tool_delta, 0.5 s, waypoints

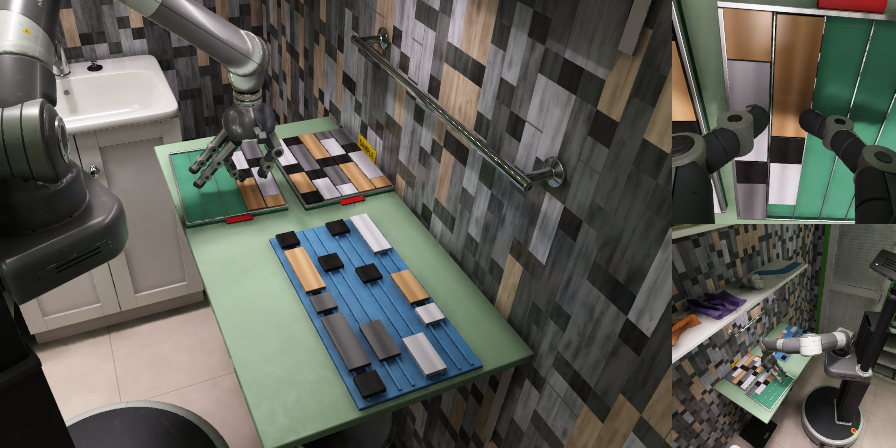R -168 753 1150, -1 100 0, -94 -1 -35, 25, tips 0 -25 176, 30 125 157, 0 23 178, -30 124 157. Base. Camera 818, 2 62 79, 100 -3 0

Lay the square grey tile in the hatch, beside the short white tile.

R704486498500501498499t500500500m500500500r500500500 B500500500
